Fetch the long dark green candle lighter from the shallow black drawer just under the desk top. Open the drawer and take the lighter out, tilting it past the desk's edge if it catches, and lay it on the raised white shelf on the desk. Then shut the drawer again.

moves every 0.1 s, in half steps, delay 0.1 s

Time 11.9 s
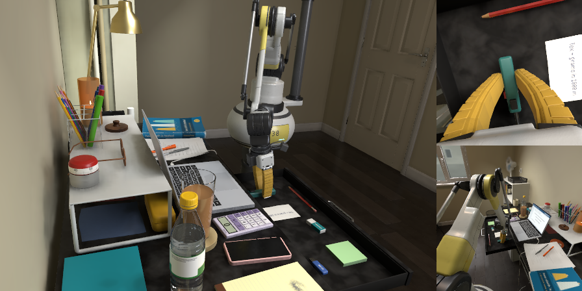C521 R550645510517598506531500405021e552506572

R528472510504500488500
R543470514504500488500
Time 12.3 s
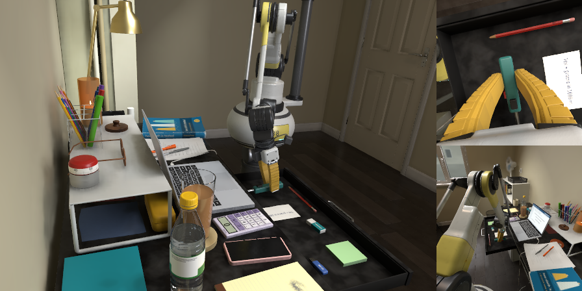C521 R558639512526596508531500405021e553503574

R571474522504500488500
R560458520
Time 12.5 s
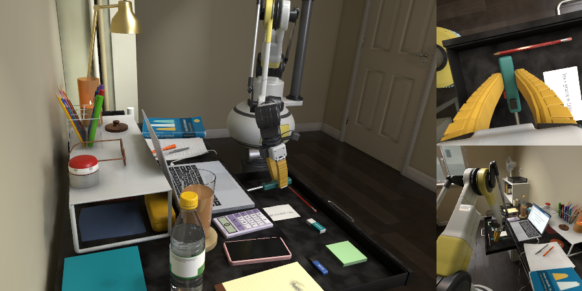C521 R566636514529595510531500405021e556500575

R539432515502500499500
R522418507498500504500
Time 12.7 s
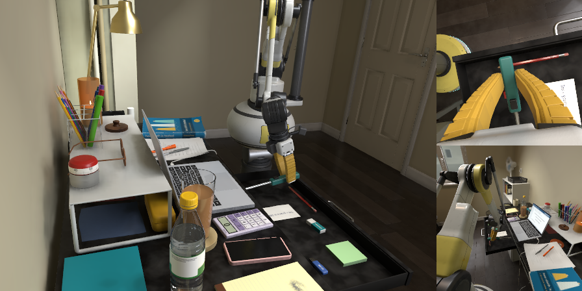C521 R572631516531594510531500405021e559497578

R511416502496500508500
R506430501497500507500
